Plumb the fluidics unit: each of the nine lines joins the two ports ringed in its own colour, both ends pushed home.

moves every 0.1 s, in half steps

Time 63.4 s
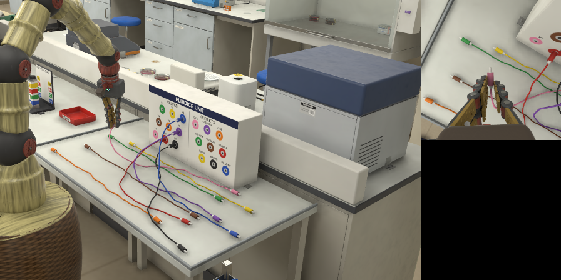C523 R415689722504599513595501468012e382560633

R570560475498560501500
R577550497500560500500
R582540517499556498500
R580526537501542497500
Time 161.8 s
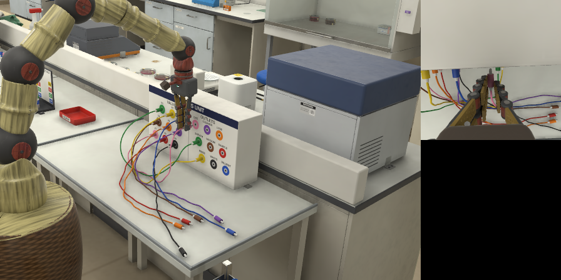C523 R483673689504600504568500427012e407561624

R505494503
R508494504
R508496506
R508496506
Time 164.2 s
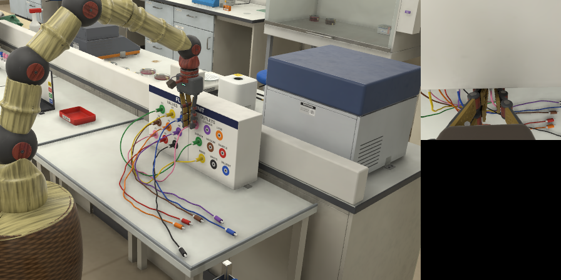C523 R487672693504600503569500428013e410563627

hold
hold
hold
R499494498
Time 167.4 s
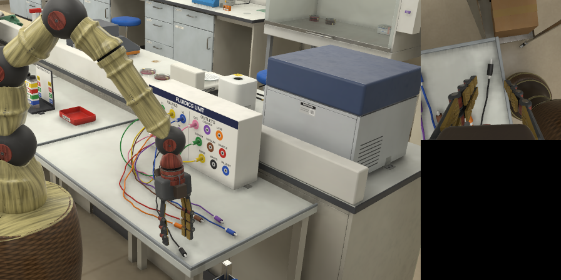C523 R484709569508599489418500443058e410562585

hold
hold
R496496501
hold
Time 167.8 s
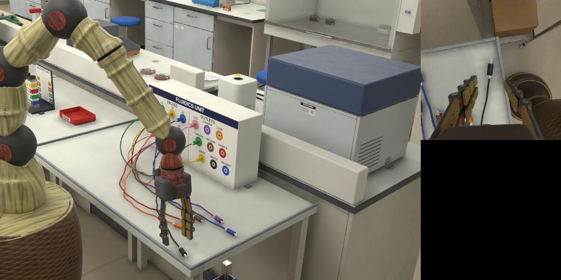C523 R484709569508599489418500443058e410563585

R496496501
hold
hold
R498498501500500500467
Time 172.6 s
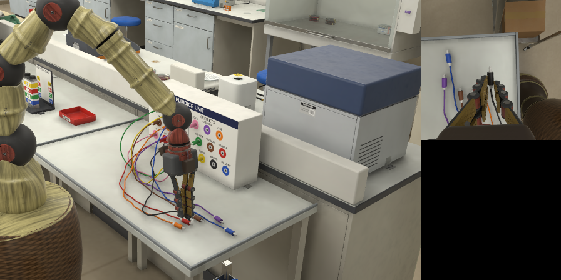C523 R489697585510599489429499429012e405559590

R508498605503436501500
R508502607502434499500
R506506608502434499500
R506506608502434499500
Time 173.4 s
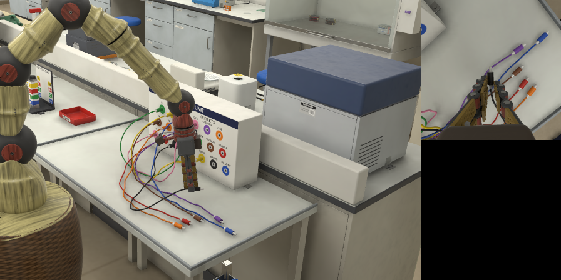C523 R492699629513599501513499401012e408561603

R508504607502434499500
R508504605502436499500
R508504607502438499500
R510506606502442499500
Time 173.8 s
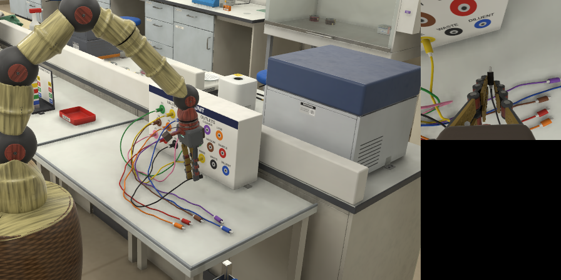C523 R494701650511599506555499416012e413564611

R515506602502458499500
R523504594503474501500
R523500570504488499500
R520500542
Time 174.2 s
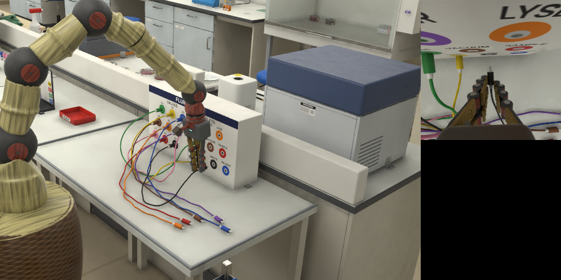C523 R498702667510599509568500426012e419568620

R510498518
hold
R500496500500500500500
hold
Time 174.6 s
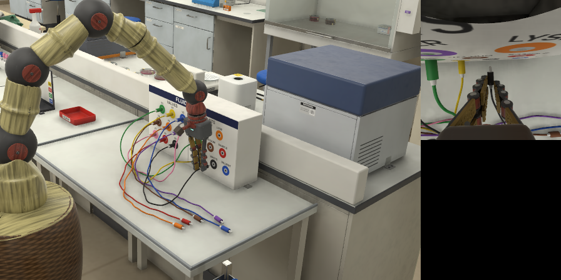C523 R499702669510599509568500426012e420569621

hold
hold
hold
R499496496
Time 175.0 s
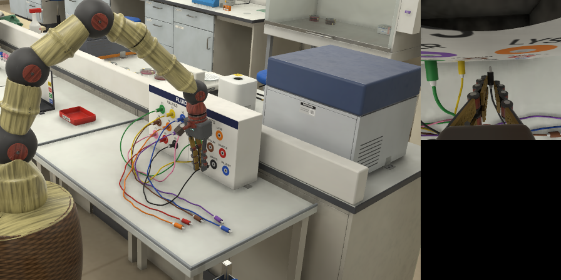C523 R499702669510599509568500426012e420569621

hold
hold
R499496498
hold
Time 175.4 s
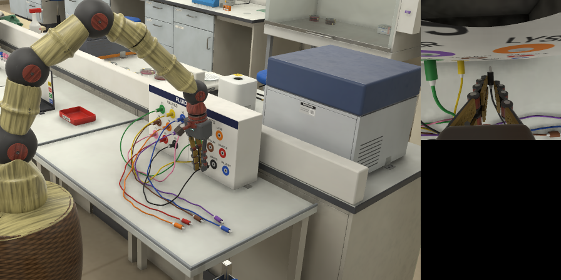C523 R499702668510599509568500426012e420569621

hold
R500496500
R503496503
R506496504
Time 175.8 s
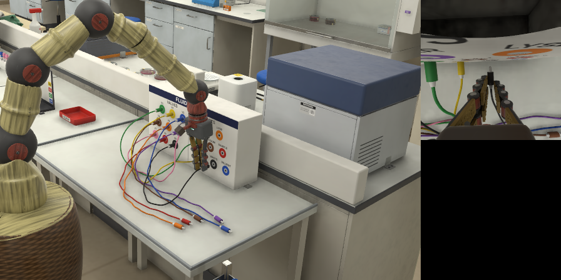C523 R499702669510599509568500426012e420569621

R508496504500498500500
R508496504
R506498504
R506498506
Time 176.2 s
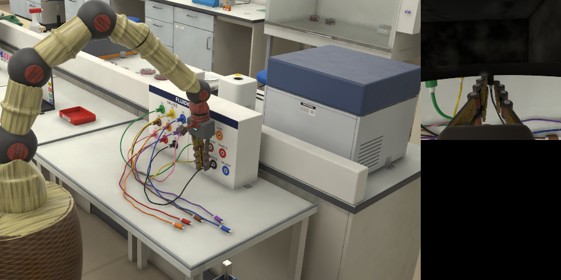C523 R501702670510599509568500427012e421570622

R506496506
R506494506502500499500
R504496505
R506496506
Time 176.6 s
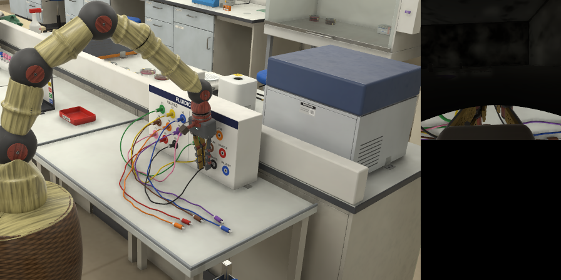C523 R502702671510599510568500427012e422571622

R509496508501500497500
R509494508
R509494508
R511494509
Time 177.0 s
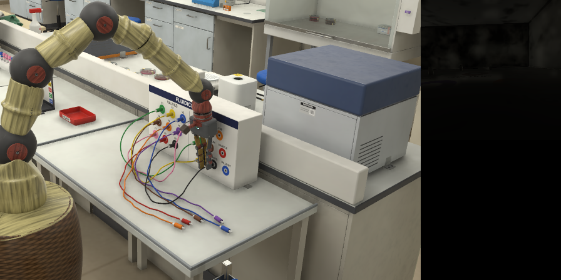C523 R503702672510599509568500427012e423572623

R515494512
R512494511
R505496503
R500496500
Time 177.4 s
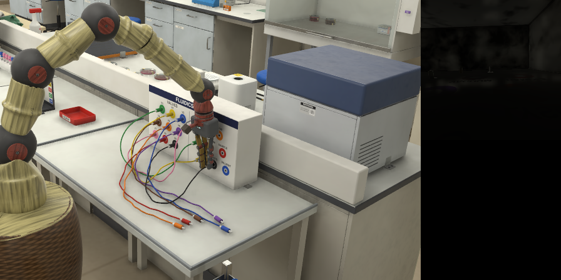C523 R504702673510599509569500427012e424572623

R497496497
hold
R497496497500500500500
hold
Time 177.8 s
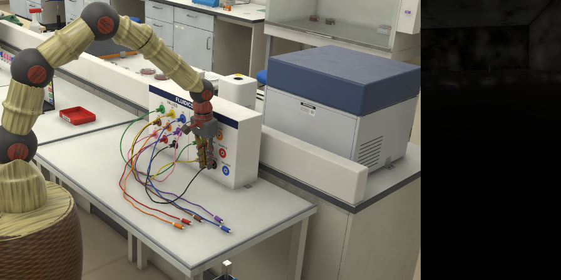C523 R504702673510599510569500427012e423572623

hold
hold
hold
R497496497500500500512
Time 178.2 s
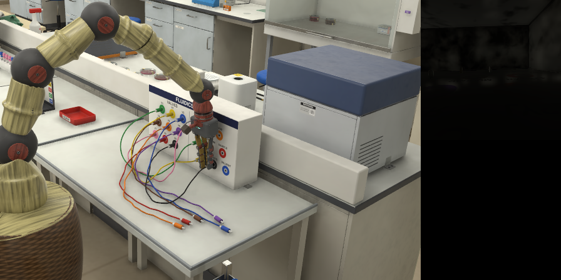C523 R504702673510599510569500427012e423572623

hold
hold
hold
hold
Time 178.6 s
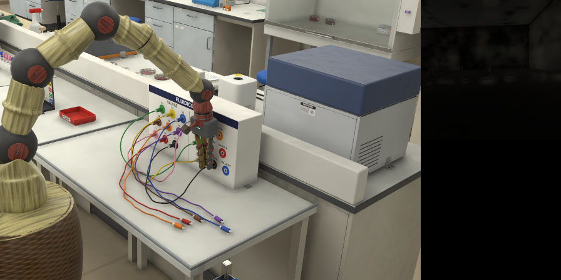C523 R504702672510599510569500427018e423572623

hold
hold
hold
R497492497
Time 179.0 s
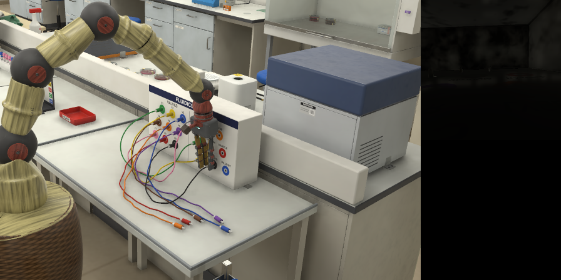C523 R504702672510599510568500427024e423572623

R491482491
R484466476500502500500
R475448456500506500500
R477442432500518500500
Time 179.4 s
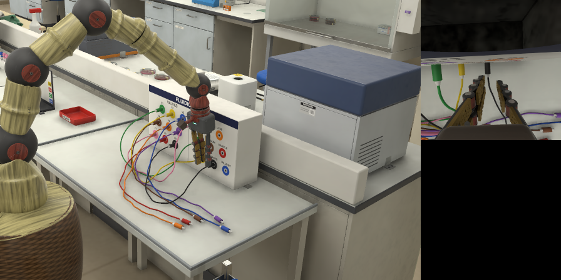C523 R501696668510599510567500426024e419568619

R486448408500538500500
R504470393500552500500
R520490390500560500500
R531506391499562503500
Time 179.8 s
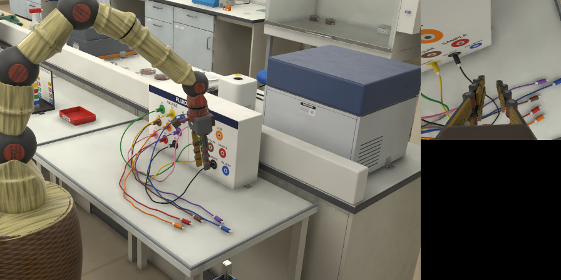C523 R502689645514599506535501406024e413562610

R533514390499562503500
R533514390498562501500
R533514390497564499500
R533512392497564499500
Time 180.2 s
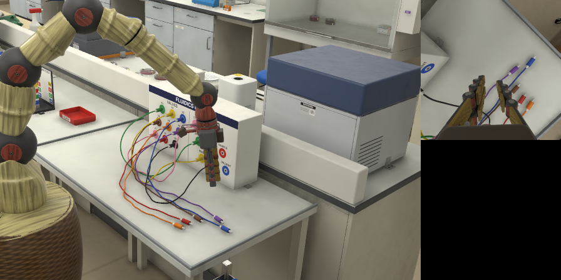C523 R510693623514599499492501400024e417563604

R533514392498564501500
R533516392500562500533
R533524392497560499500
R529538404497550499500
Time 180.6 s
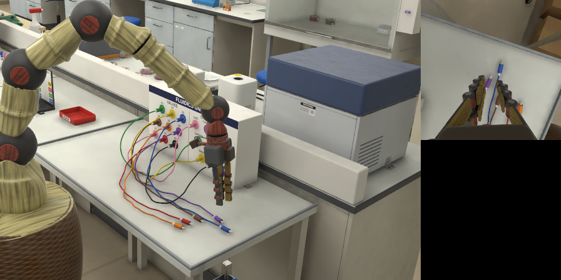C523 R517697601512599494451500413024e424567597

R523554423497534499500
R515556449499518498500
R506544475
R500524494
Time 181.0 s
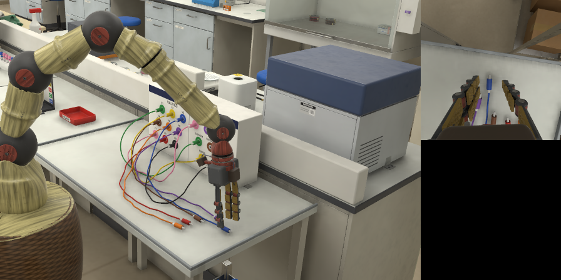C523 R520708592511599493441500419053e431572593

R498508501
hold
hold
hold
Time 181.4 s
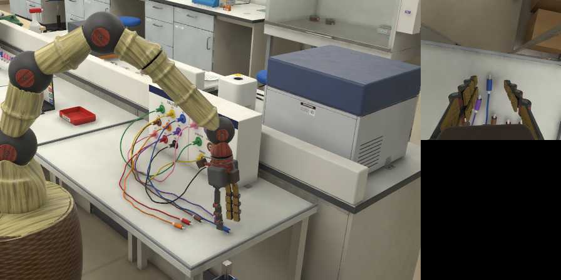C523 R520709592511599492441500419057e432573593

R492498503498502501467
R490500508498506501500
R489502510500506500500
R489502510500506500500
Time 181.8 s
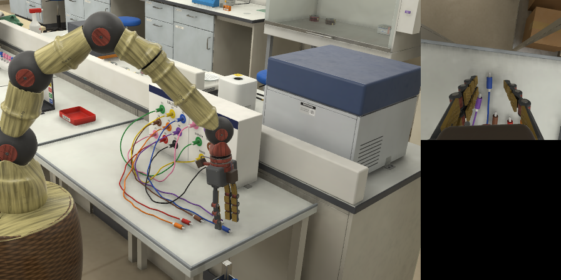C523 R519709594511599491439500421053e432573594

R486502509500506500500
R486500509500508500500
R488500508500506500500
R490502508500506500500
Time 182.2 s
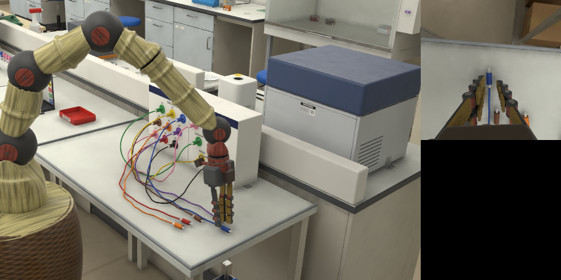C523 R517710595510599490435499424024e431573595

R491510505
R494514502
R497516499
R500512500
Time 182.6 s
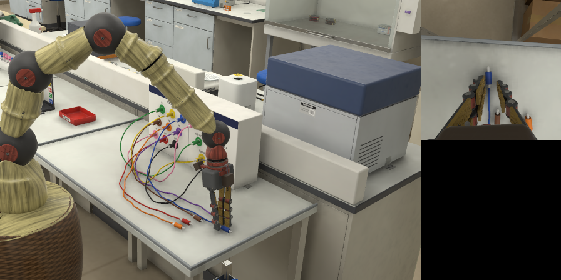C523 R516714596510599490434499425024e432574596

R498510501
R498504501
R496502499
R496502499500500500476
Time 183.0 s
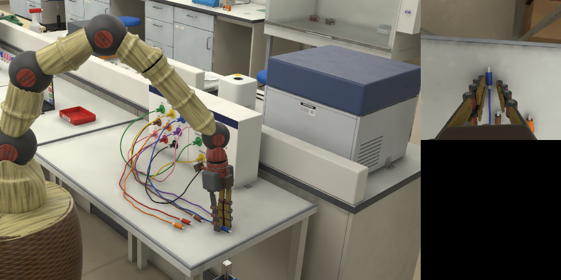C523 R516715596510599491434500425024e433575596

hold
R496504499
hold
hold
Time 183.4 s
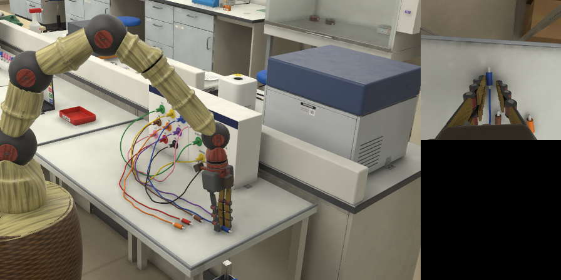C523 R517715596511599491434500425021e433575596

hold
hold
hold
hold
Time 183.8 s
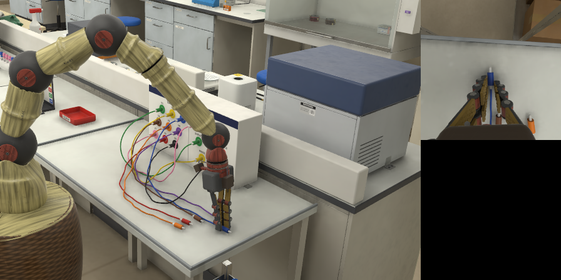C523 R517715596511599491434500425013e433575596

hold
hold
hold
hold
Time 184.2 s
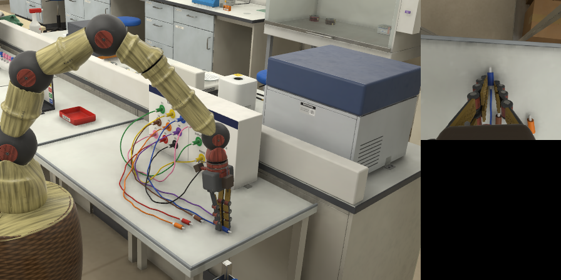C523 R517715596511599491434500425012e433575596

hold
hold
hold
R494488500
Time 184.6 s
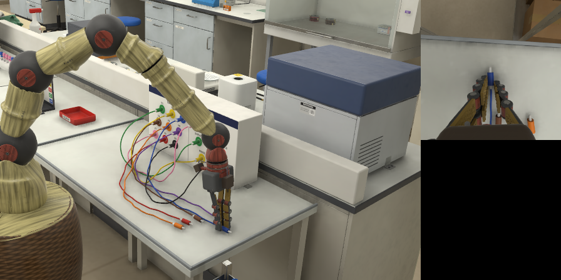C523 R517715596511599491434500425012e433575596

R492474503
R492446513499494498500
R488426527500486500500
R487424544500468500500
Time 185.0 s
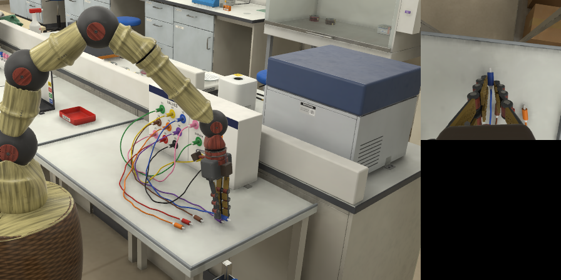C523 R515704600511599491439500420012e427570596

R485440558501450502500
R487462568501440502500
R487478574500438500500
R484494577500438500500
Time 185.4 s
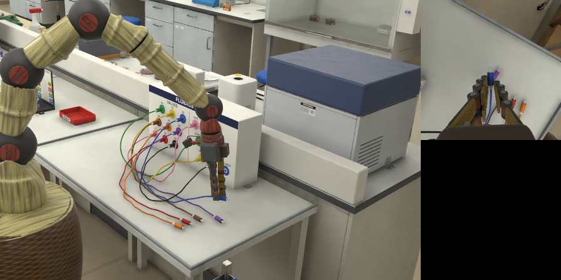C523 R512698614514599496477499403012e422566600

R484500577500438500500
R486502577501438502500
R487506576501438502500
R488506578502438499500
